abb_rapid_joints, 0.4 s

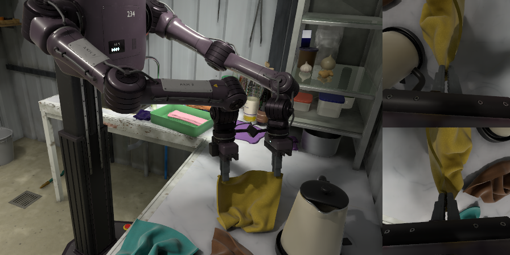R joints 65 3 -77 60 -83 -37 95, 532 13 155, 15 -7 -99, 72 -68 16, 4. L joints 65 13 -61 38 -71 -30 -41, 658 136 156, 16 -9 -98, -62 77 -17, 5. Torso joints 861. Camera 836 -714 676, -47 78 -42, 85 53 5
T_ROB_R: MoveAbsJ [64.6,2.7,-77.4,59.8,-83.3,-36.9,95.1], vmax, fine, tool0;
T_ROB_R: g_MoveTo 3.6;
T_ROB_L: MoveAbsJ [65.1,13.2,-60.5,37.7,-70.7,-29.6,-41.2], vmax, fine, tool0;
T_ROB_L: g_MoveTo 5.0;
Set_torso [861.3];

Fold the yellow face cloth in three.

T_ROB_R: MoveAbsJ [74.6,1.4,-90.5,61.8,-82.9,-24.8,97.4], vmax, fine, tool0;
T_ROB_R: g_MoveTo 0.0;
T_ROB_L: MoveAbsJ [61.9,19.3,-54.5,48.9,-76.3,-32.4,-23.8], vmax, fine, tool0;
T_ROB_L: g_MoveTo 6.5;
